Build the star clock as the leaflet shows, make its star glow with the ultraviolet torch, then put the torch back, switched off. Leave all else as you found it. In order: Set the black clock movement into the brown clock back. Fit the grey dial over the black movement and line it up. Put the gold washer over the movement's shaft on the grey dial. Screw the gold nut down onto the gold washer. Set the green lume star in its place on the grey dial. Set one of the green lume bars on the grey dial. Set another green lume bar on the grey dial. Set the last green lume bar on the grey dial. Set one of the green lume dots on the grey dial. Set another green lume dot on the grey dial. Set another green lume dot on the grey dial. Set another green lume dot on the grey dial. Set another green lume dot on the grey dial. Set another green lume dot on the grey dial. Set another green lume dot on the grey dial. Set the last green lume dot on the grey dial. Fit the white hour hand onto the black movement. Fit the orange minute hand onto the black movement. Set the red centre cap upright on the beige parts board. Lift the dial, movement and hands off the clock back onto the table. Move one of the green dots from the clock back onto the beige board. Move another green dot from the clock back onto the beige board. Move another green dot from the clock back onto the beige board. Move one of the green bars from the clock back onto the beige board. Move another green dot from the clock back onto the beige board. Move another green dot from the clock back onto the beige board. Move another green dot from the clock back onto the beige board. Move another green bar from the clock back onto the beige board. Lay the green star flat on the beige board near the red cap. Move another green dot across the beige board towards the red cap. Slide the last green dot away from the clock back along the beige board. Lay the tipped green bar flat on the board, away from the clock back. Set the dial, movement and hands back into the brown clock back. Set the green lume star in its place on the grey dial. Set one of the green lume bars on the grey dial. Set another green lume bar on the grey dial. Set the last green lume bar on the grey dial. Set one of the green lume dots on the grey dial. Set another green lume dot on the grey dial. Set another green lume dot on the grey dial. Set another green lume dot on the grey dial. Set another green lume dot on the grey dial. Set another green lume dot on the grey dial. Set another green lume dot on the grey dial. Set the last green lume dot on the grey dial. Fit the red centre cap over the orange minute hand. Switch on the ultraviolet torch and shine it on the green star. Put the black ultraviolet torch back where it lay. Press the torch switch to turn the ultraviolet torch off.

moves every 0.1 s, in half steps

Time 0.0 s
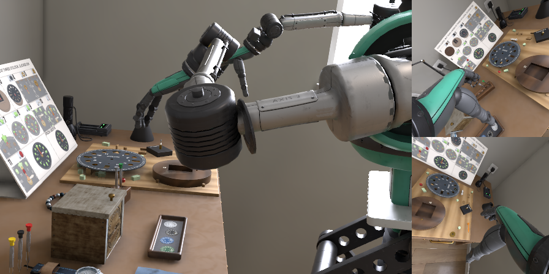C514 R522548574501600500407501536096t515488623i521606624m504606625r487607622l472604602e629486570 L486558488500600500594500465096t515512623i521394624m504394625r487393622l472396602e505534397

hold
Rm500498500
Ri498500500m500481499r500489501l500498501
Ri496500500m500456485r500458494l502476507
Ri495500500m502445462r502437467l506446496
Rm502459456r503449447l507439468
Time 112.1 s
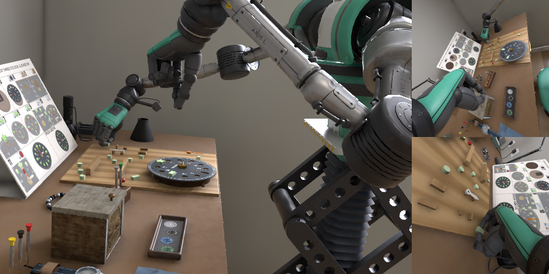C514 R431605591472596510467500405004t517532607i518558608m506544574r490540566l478539559e526529598 L492536446500600500559500419000t514459623i518449626m506456568r490458560l479460554e565532390

R500494500i501495500
R504488498500498500500t500499499i500499499
R521470489500488500500t501503497i501496497m500500499r500500499l501500499
R541454479500476500500t501507496i501494495m500500497r500500497l501500497
R569450465500460500500t501509496i501492496e546480566
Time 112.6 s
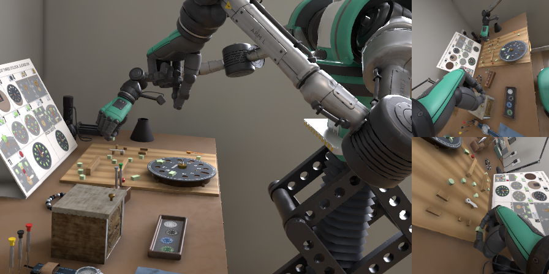C514 R437598588471595507479500402001t518534606i519557608m507544572r490540564l479540558e531528606 L492536446500600500559500419000t514459623i518449626m506456568r490458560l479460554e565532390

R589458451500446500500m500500497r500500497e544480558
R597470445498438499500t501509496i502490495m500500497r500500497l501500498e541484544
R600478442499438497500m500500497l501501498
R600484442499438497500m500500497r500500497l500500498
R600488442498436499500m500500497r500501497l500500498
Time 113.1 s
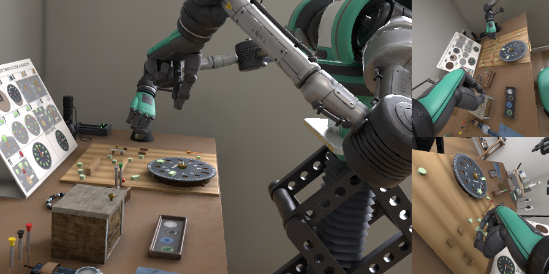C514 R462591573472595491532501405001t518534606i519556608m507544567r490540560l479540554e541524618 L492536446500600500559500419000t514459623i518449626m506456568r490458560l479460554e565532390

R601492443498436499500
R601494443499438497500m500500497r500501497l500501498
R600500442499438497500e506496506
R600506442501436498500
R598514443501436498500m500501498r500501499l500501499
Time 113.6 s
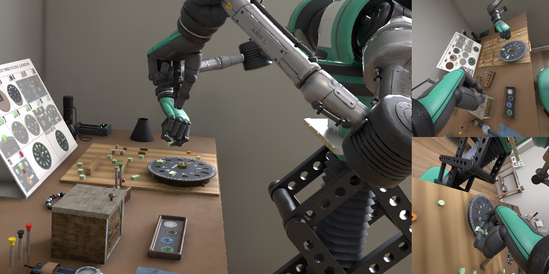C514 R488591558481596478577501437001t518534606i519556608m507544564r490541557l478541552e545523620 L492536446500600500559500419000t514459623i518449626m506456568r490458560l479460554e565532390

R592522446499440497500
R567530459499452497500
R541532476498466499500r500501499
R519522488498480499500
hold
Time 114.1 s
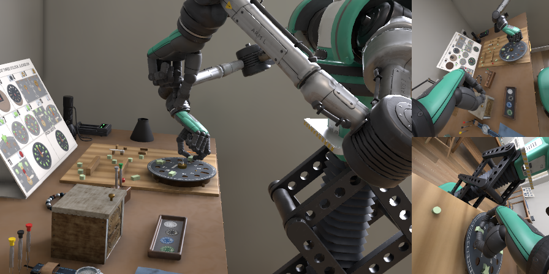C514 R501597550490596472594500465002t518534606i519556608m507545562r490543556l478542551e544527618 L492536446500600500559500419000t514459623i518449626m506456568r490458560l479460554e565532390

hold
hold
R501502498499498494500
R501504498498496492500
R501504498497496493500
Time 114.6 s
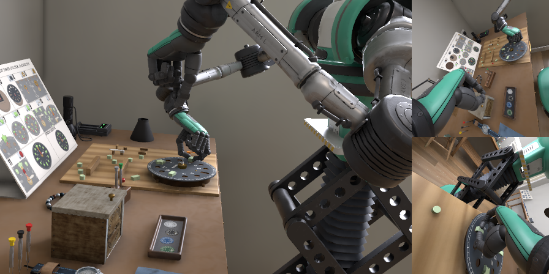C514 R501598550494596471594496467002t518534606i519556608m507545562r490543556l478542551e542528616 L492536446500600500559500419000t514459623i518449626m506456568r490458560l479460554e565532390

R500504500
R500504500
R500504500
R500506500
R500506500
